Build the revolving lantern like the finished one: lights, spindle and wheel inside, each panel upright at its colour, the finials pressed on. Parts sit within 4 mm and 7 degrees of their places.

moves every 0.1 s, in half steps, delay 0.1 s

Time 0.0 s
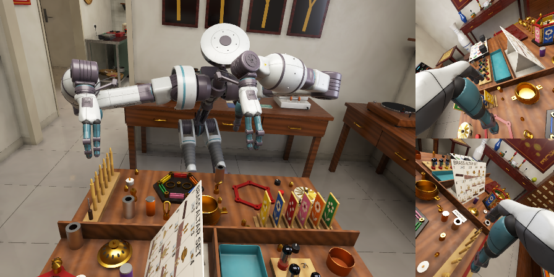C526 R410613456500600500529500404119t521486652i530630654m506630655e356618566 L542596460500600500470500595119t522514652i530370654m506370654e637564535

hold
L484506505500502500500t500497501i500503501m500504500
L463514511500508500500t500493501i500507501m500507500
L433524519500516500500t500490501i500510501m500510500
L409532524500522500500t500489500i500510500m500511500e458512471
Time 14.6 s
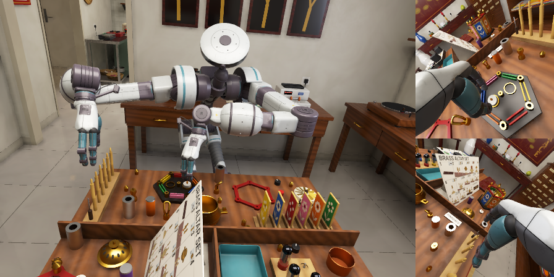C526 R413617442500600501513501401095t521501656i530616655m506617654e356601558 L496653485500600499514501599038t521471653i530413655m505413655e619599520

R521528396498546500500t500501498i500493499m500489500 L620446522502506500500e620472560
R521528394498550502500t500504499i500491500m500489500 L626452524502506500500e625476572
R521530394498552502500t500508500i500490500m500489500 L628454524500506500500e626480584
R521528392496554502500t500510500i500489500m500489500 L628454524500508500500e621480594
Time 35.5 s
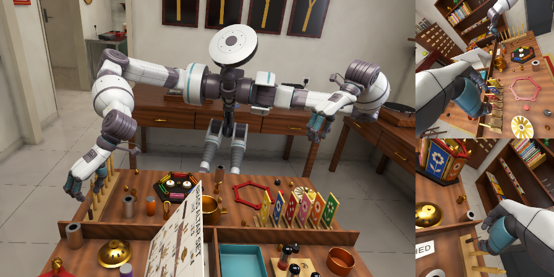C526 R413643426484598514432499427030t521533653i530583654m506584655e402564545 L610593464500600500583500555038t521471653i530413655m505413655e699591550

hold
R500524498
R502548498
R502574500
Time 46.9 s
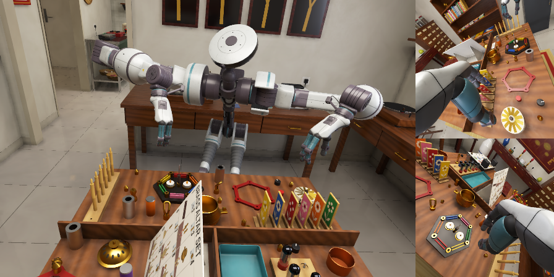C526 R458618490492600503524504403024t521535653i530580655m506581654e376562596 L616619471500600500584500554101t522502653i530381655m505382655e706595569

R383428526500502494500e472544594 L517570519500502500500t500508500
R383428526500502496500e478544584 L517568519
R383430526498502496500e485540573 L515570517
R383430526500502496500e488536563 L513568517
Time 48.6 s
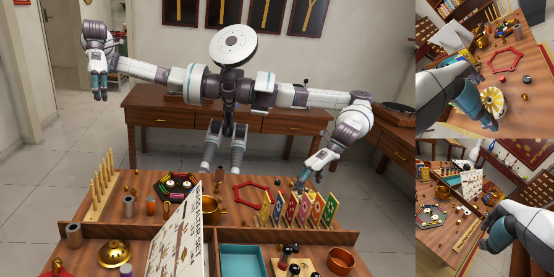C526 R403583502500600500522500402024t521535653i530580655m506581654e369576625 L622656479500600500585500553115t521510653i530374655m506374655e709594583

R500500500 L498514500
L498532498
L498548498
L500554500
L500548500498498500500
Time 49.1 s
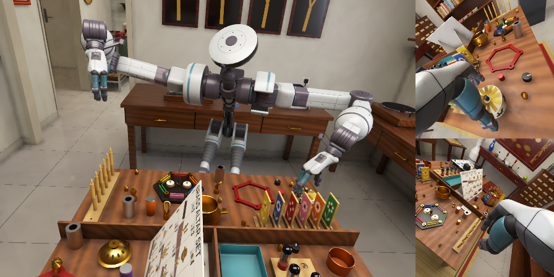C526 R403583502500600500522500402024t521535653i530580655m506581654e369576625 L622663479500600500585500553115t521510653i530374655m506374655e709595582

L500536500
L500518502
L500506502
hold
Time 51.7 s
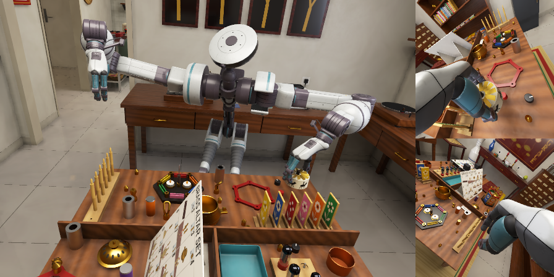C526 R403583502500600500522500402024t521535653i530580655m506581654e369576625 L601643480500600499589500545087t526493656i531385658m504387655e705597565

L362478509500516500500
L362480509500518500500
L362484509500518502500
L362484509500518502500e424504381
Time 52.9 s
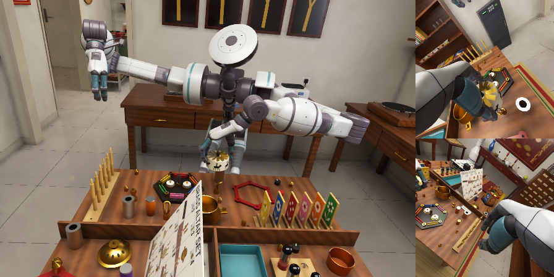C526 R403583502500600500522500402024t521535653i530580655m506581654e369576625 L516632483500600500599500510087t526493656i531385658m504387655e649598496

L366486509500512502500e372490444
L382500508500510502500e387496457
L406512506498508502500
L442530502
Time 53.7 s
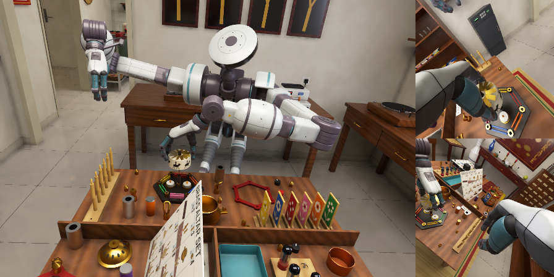C526 R403583502500600500522500402024t521535653i530580655m506581654e369576625 L484636484500600500600500500087t526493656i531385658m504387655e622600485

hold
hold
hold
hold
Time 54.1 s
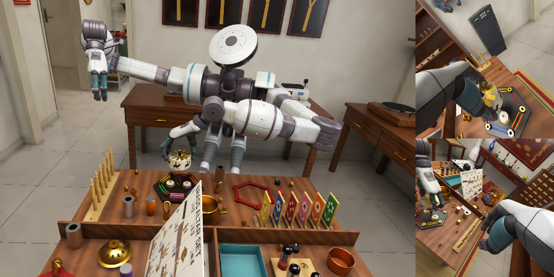C526 R403583502500600500522500402024t521535653i530580655m506581654e369576625 L484636484500600500600500500087t526493656i531385658m504387655e623600485

L500500502
L496502502
L496504502500500502500
L498508500
L500510500
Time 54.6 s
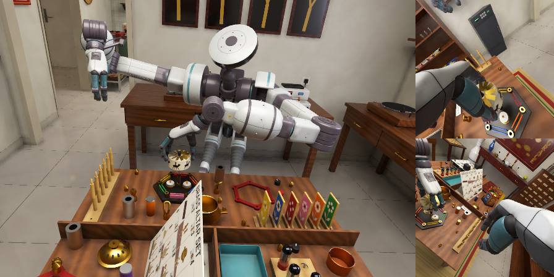C526 R403583502500600500522500402024t521535653i530580655m506581654e369576625 L484637485499600500600501500087t526493656i531385658m504387655e623601485

L500510500
L500510500
L500510500
L500512500
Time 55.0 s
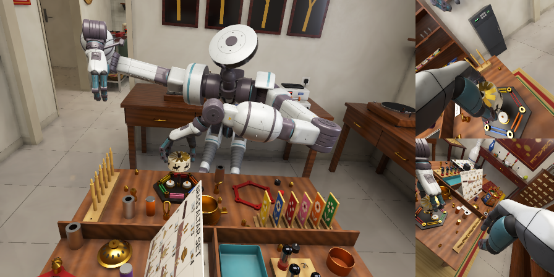C526 R403583502500600500522500402024t521535653i530580655m506581654e369576625 L484639485499600500600501500087t526493656i531385658m504387655e623602485

L500512500
L500510500
L500510500
L500510500e500498500
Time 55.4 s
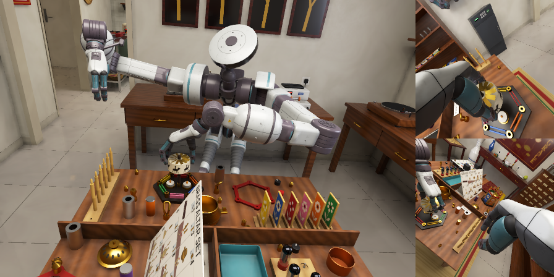C526 R403583502500600500522500402024t521535653i530580655m506581654e369576625 L484641485499600500600501501087t526493656i531385658m504387655e623603485

L500512500
L500510500
L500512502
L500510500
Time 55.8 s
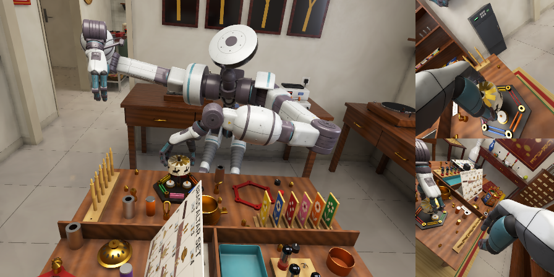C526 R403583502500600500522500402024t521535653i530580655m506581654e369577625 L484643485499600500600501500087t526493656i531385658m504387655e623604485

L500512500
L500510500
L500512500
L500510500
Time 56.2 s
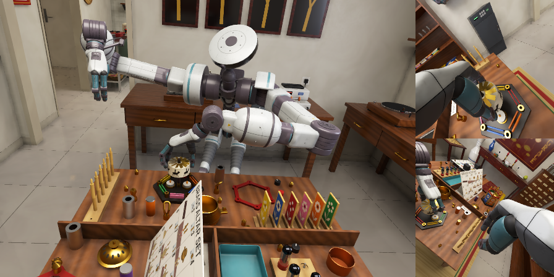C526 R403583502500600500522500402024t521535653i530580655m506581654e369577625 L484645485499600500600501500087t526493656i531385658m504387655e623605485

L500512500
L500508500
hold
L500500500
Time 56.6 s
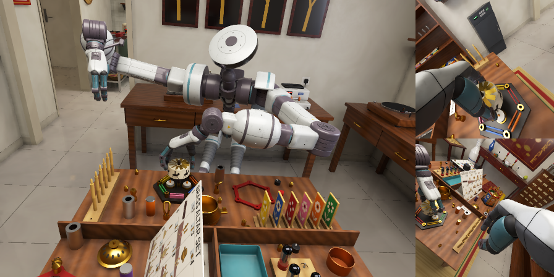C526 R403583502500600500522500402024t521535653i530580655m506581654e369577625 L484647485499600500600501501087t526493656i531385658m504387655e623606485

hold
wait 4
Lt499498501m500494500
Lt498498501
Lt498498501i499503501m501494500
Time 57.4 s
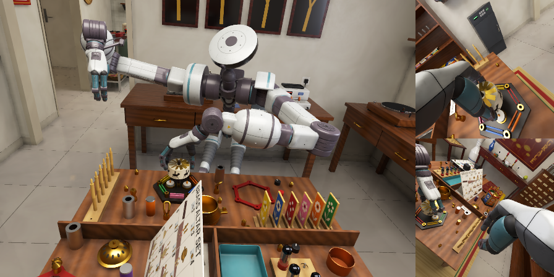C526 R403583502500600500522500402024t521535653i530580655m506581654e369577625 L484647485499600500600501500089t525494656i531385658m504384655e623606485

Lt498501500m501494500
Lt498507499i498503501m500494500
Lt499506499m499494500
Li499503500m499496500
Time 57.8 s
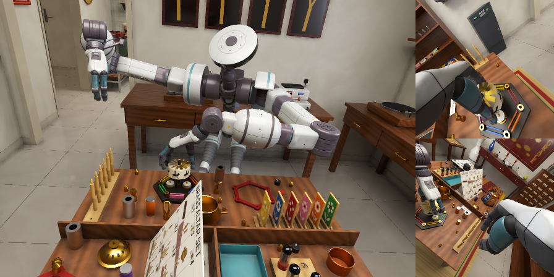C526 R403583502500600500522500402024t521535653i530580655m506581654e369577625 L484647485499600500600501500098t523500656i530386658m504376656e623606485

Lt501499500i501503501m500497500
Li503503501
Lm500499500
Lt501497501
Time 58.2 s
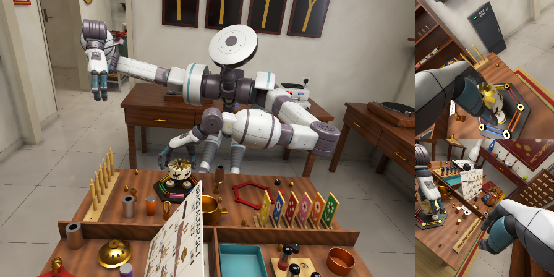C526 R403583502500600500522500402024t521535653i530580655m506581654e369577625 L484647485499600500600501500100t523501655i532388658m504373656e623606485

Lt501499501i500501500
R500500504 L500498500t498508498i497484496m502499499
R502498528 L500478500t498508498m502502499
R502494560500502500500 L500456500m502506499
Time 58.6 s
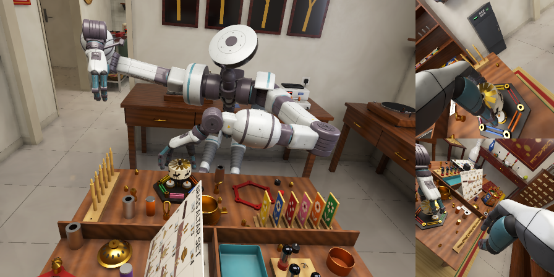C526 R403583502500600500522500402024t521535653i530580655m506581654e369578627 L484647485499600500600501500108t523505654i531381657m505372655e623605485

R505490598500504500500 L496436502t499503499m500509500
R506488624500506500500 L488432505m500511500
R507488636500506500500 L466440506m500511500e461462491
R505488638502508500500 L442454508m500511500e441464488
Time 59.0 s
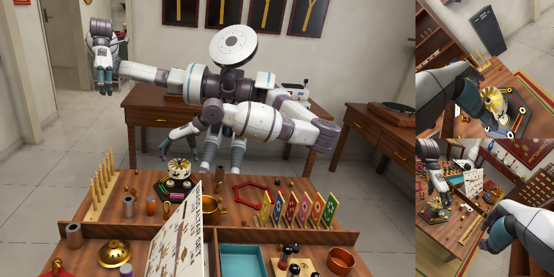C526 R404581523500600499519499402024t521535653i530580655m506581654e369591640 L482634485499600500600501500111t522510653i530372654m506384655e620599484

R505490634 L417466512m500511500e417470486
R504490626504506498500 L401476515500498500500m500511500e401476487
R505492606 L391484517m500511500e389482489
R503492580502504500500 L387486516500498500500m500511500e387480495
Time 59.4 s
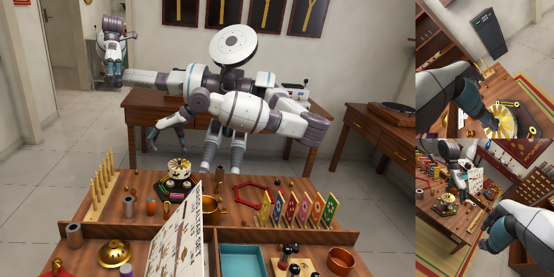C526 R405579549500600499514499401024t521535653i530580655m506581654e371606649 L465628487499600500600501501105t522510653i530372654m506398655e600594481

R503494544 L385488516500498500500m500511500e386480502
R501498516 L385490516m500511500e386480508
R500500502 L385492518498498500500m500511500
L385490518t500498500m500503500
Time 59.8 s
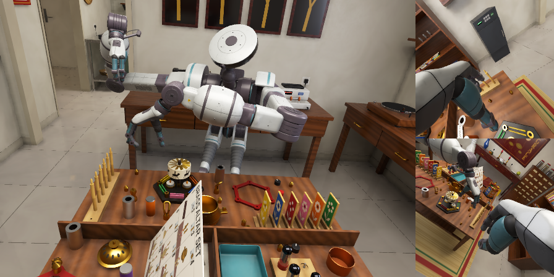C526 R405579558500600499513499401024t521535653i530580655m506581654e371609651 L442625490500600501600500502098t522510653i530372654m506412655e577590482

L387492518498496502500t500494501i500504501m500499499
L393496517t500498500i500501500m500502500e398486527
L407506514t500497500i500503500m500505500e416482526
L425516511t500495500i500505500e433468524
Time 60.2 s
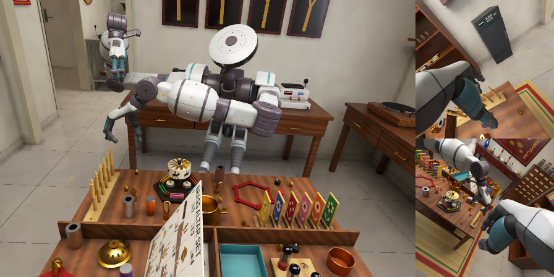C526 R405578557500600500513500401024t521535653i530580655m506581654e371609651 L419624493501600501600499504091t522506653i530375655m506415654e555587486

L452532505t500491500i500509500m500504500e461486515
L474534502t500490500i500510500m500502500e480500507
L492530501t500490500i500510500e494514500
Lt500490500i500510500
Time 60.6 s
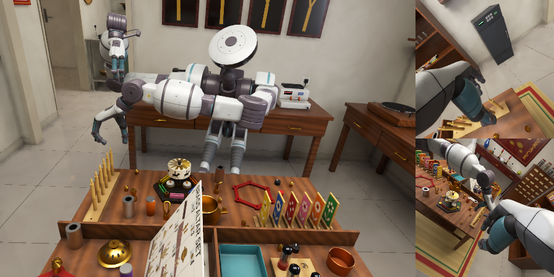C526 R405578558500600500513500401024t521535653i530580655m506581654e371609651 L410630495500600500600500504073t522496654i529386655m506420655e549586489

Lt500489500i500511500
Lt500489500i500511500
Lt500489500i500511500
Lt500489500i500510500
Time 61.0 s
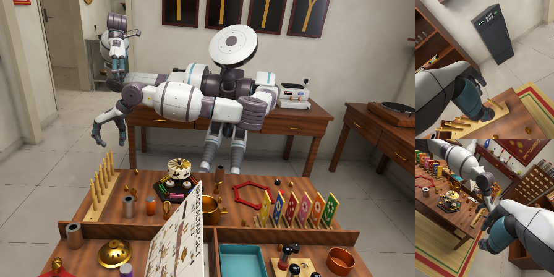C526 R405578558500600500513500401024t521535653i530580655m506581654e371609651 L410630494500600500600500504053t522483654i529399655m506420655e550586488

Lt500489500i500511500
Lt500489500i500511500
Lt500490500i500511500
Lt500495500i500506500
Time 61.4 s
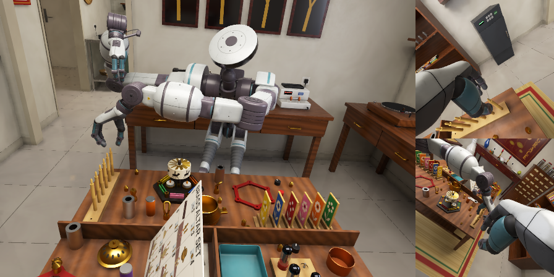C526 R405578557500600500513500401024t521535653i530580655m506581654e371609651 L410630494500600500600500504033t522470654i529413655m506420655e550586488

Lt500499500i500502500
Lt500496499i500503499m500501500
Lt499498500i501503500m499500500
Lm500499500
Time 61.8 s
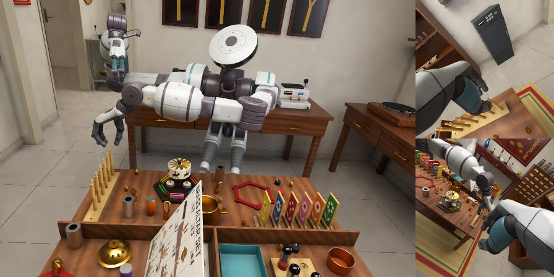C526 R405578557500600500513500401024t521535653i530580655m506581654e371609651 L410630494500600500600500504024t522464653i530419654m506420655e550586488

Li500501500m500499500
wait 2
L502522500500498498500
L502544502
L500568502
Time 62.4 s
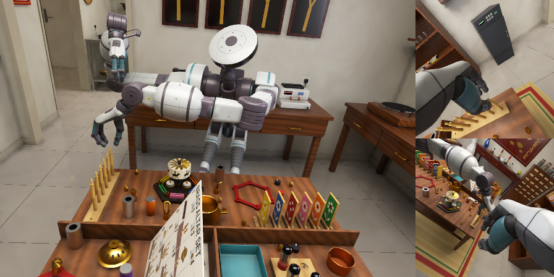C526 R405578558500600500513500401024t521535653i530580655m506581654e371609651 L410633494500600500600500505024t521464654i530420654m506419655e550588488

L500574500e506540496
L500568500e502532498
L500550500e504522498
L500524500
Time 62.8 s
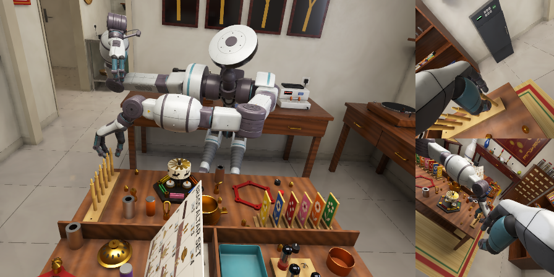C526 R405578557500600500513500401024t521535653i530580655m506581654e371609651 L410647494501600500600499505024t521464654i530420654m506419655e550594488

hold
L500498500
hold
Lt500496500i501503500m500503500
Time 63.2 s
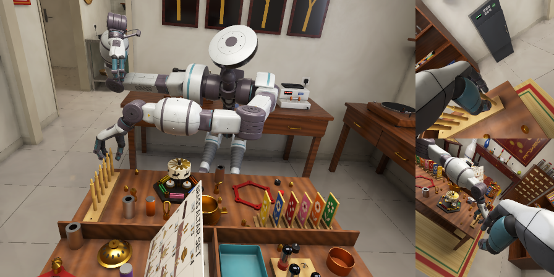C526 R405578558500600500513500401024t521535653i530580655m506581654e371609650 L410649495500600500600500505024t521464654i530420654m506419655e550595488

Lt500494499i501504499m500505498
Lt500493499i501504499m500505498
Lt501493499i500504499m500505498
Lt501494500i500503500m500504499
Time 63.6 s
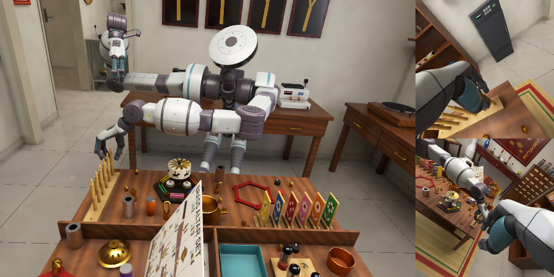C526 R405578557500600500513500401024t521535653i530580655m506581654e371609650 L410649494500600500600500505012t521457653i531425653m506425653e550595488

Lt501494500i500503500m500504499
Lt501494499i500504499m500504499
Lt501492498i500505499m500504499
Lt501491498m500504499
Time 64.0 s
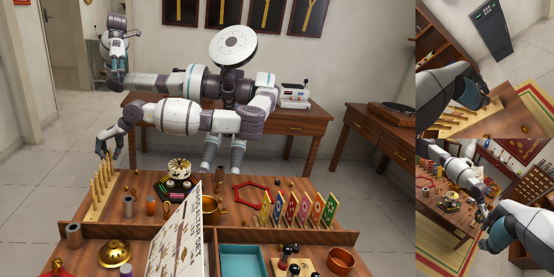C526 R405578557500600500513500401024t521535653i530580655m506581654e371609650 L410649494500600500600500505003t523452653i531429653m506429652e550595488

Lt500491497i499504499m501505498
Lt499490497i499505498
Lt499490496
Lt499489496i499505498m500503498
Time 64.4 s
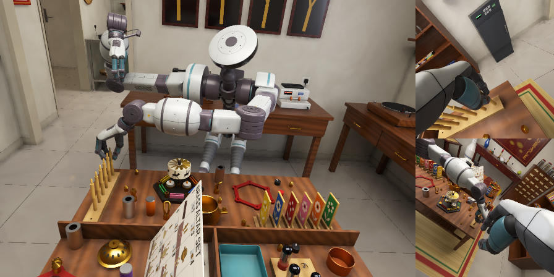C526 R405578557500600500513500401024t521535653i530580655m506581654e371609650 L410649495500600500600500505000t523450652i530430653m506429652e550595488

L500498500i499504499
L500482500
L500460500
L502434498500496500500
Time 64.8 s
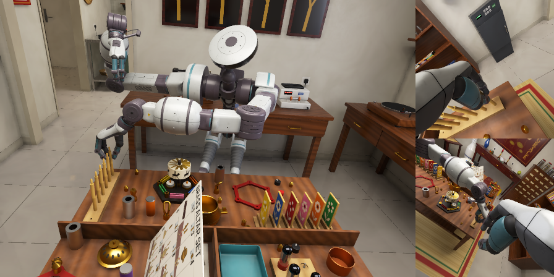C526 R405578557500600500513500401024t521535653i530580655m506581654e371609650 L410645495500600500600500505000t523449652i530430653m505428652e550594488

L506412498500490500500e508446501
L516390497500482500500e516422503
L530378496500476500500e528410502
L550378495500472500500
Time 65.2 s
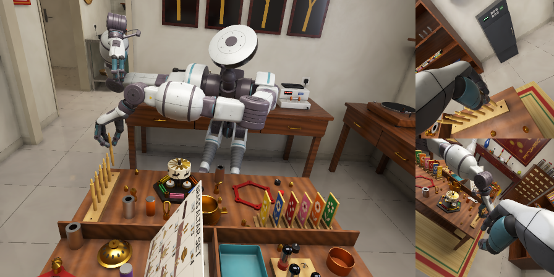C526 R405578557500600500513500401024t521535653i530580655m506581654e371609651 L413624494500600500599500516000t523449652i530430653m505428652e553579488

L572392491500470500500
L589406486500466500500e582424495
L607424483500464498500e594428496
L619444482500462498500e604438497
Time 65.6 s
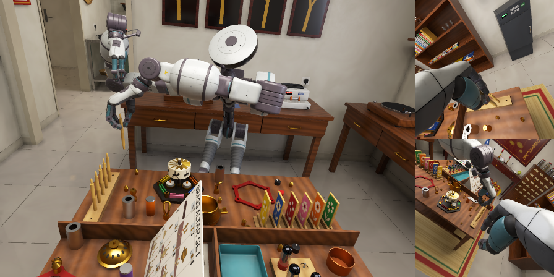C526 R405579557500600500513500401024t521535653i530580655m506581654e371609651 L430605492500600500592500539000t523448652i530430653m505427652e569564487

L625458484500460500500e612450499
L629478481500458498500e610464501
L633488481502458498500e611470505
L633500481502458498500e609476509
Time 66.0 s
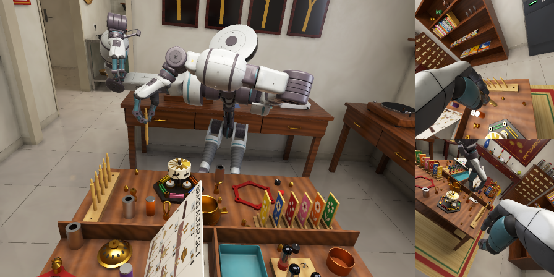C526 R405579558500600500513500401024t521535653i530580655m506581654e371609651 L456599489499600500577501563000t523448652i530430653m505427652e592556488

L633506481500458498500e609480513
L631520481500460498500e603494513
L629530479502460498500e601500515
L625546482502462496500e595506516
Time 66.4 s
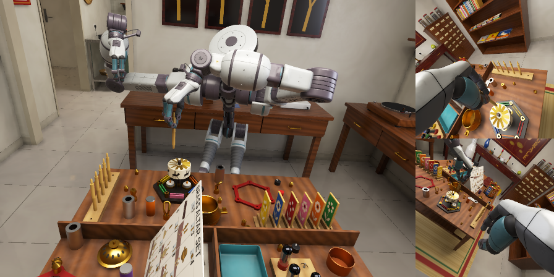C526 R405578558500600500513500401024t521535653i530580655m506581654e371609651 L483601486498600500556502583000t523448652i530430653m505427652e614555491

L617560482502464496500e587516514
L601584485500468496500
L581600489500470498500
L556608492502476498500e528546494
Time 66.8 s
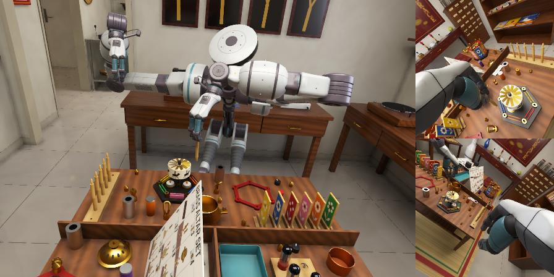C526 R405578558500600500513500401024t521535653i530580655m506581654e371609651 L504616484498600499535501594000t523448652i530430653m505427652e630561493

L532602496502482498500e507542489
L514582497500488498500e493534488
L504560502500494498500e491528489
L502532500
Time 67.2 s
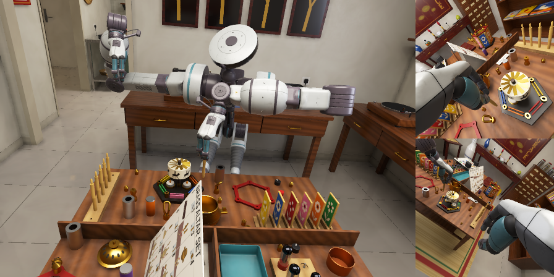C526 R405579557500600500513500401024t521535653i530580655m506581654e371609651 L508634483499600500526500597000t523448652i530430653m505427652e631568491

hold
hold
hold
hold
L494506504498498500500
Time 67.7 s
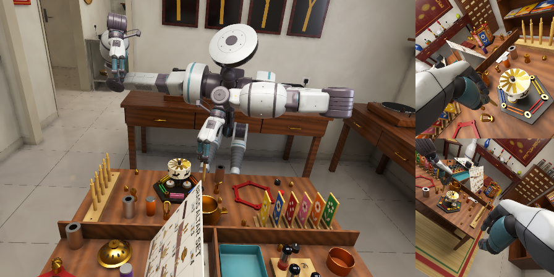C526 R405578557500600500513500401024t521535653i530580655m506581654e371609651 L509635483499600500526500597000t523448652i530430653m505427652e631569491

L489512509
L485516513496500502500
L485516511
L487516511496500502500
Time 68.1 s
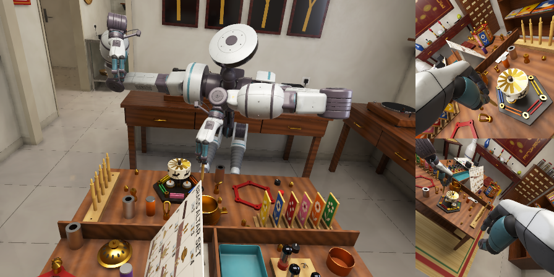C526 R405578557500600500513500401024t521535653i530580655m506581654e371609651 L506637484498600498525502597000t523448652i530430653m505427652e627570489

L487512511496500502500
L491508509
hold
hold
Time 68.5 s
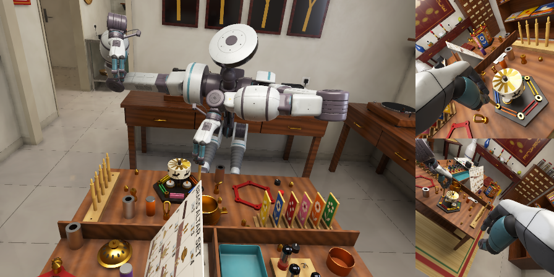C526 R405578557500600500513500401024t521535653i530580655m506581654e371609651 L504640486498600496525505597000t523448652i530430653m505427652e625571488

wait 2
L500502498
L502504498502500502500
L502506498
L502508500e502498502
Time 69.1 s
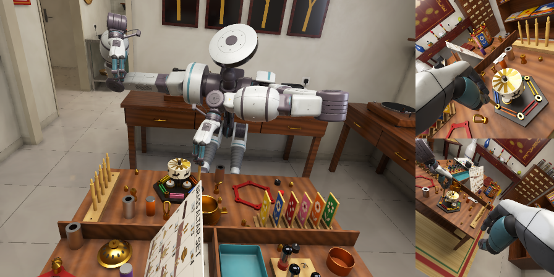C526 R405579558500600500513500401024t521535653i530580655m506581654e371609651 L504640486497600497525504597000t523448652i530430653m505427652e626572489

Re500496500 L500512500
L500512500
L500508500
L502512500
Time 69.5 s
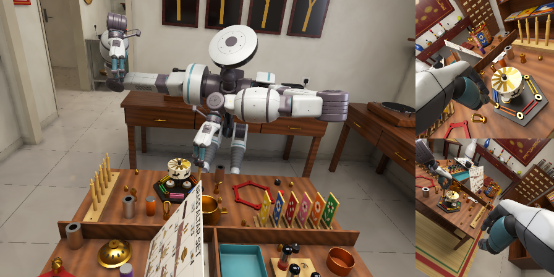C526 R405578557500600500513500401024t521535653i530580655m506581654e371608651 L504642486497600497525504597000t523448652i530430653m505427652e625572489

L500512500
L500512500
L498512500
L500512500
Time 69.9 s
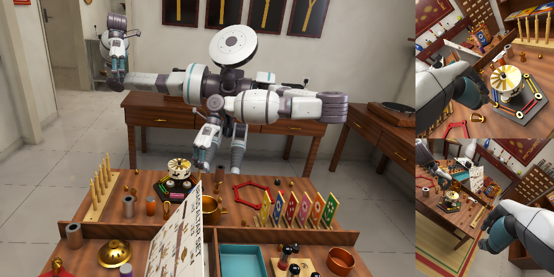C526 R405578557500600500513500401024t521535653i530580655m506581654e371608651 L504645486497600497525504597000t523448652i530430653m505427652e625574488

L500510500
hold
L500500500
hold
hold
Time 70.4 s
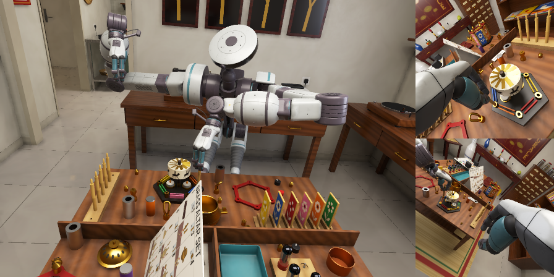C526 R405578558500600500513500401024t521535653i530580655m506581654e371608651 L504646486497600497525504597000t523448652i530430653m505427652e625575488

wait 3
L500500498t500493498i500503499m500504499
L500498494t500498499i500501499m500501499
L498498494t500501500i500499500m500499500
L498498494
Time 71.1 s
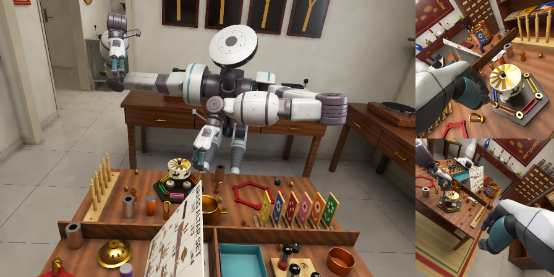C526 R405578558500600500513500401024t521535653i530580655m506581654e371608651 L504646485497600497525504597001t523449652i530430653m505426652e625575488

Lt500501500i500499500m500499500
Li500498500m500499500
Lt500502500i500496500m500497500
Lt499510500i500491501m500492501
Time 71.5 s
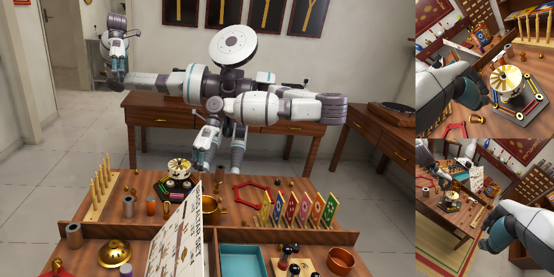C526 R405578558500600500513500401024t521535653i530580655m506581654e371608651 L504646485497600497525504597005t523451652i530427653m505424652e625575488

Lt499514500
Li500495501m501495501
Lt499505501i500499501m501499501
L500482500
